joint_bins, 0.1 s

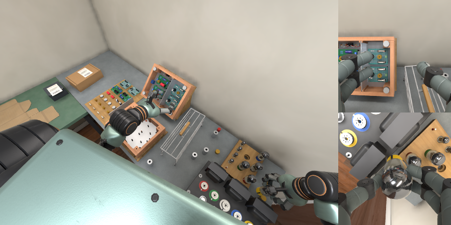R joints -14 31 129 33 -107 -9, 336 -306 1055, 3 3 -100, 87 50 4, 30, tips 0 -23 145, 12 24 147, -12 24 146. L joints -26 16 140 14 -44 85, 471 219 1193, 91 -20 -38, -25 -96 -10, 59, tips 0 39 146, 12 -37 147, -12 -37 147. Torso joints 931. Base. Camera 115 31 1681, 51 24 -83, 43 -90 0

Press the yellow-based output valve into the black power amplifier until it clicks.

108 152 139 140 147 135 32 128 128 128 128 128 128 128 128 128 128 128 128 128 128 128 120 128 128 128 128 128 128 128 128 128 128 128 128 128
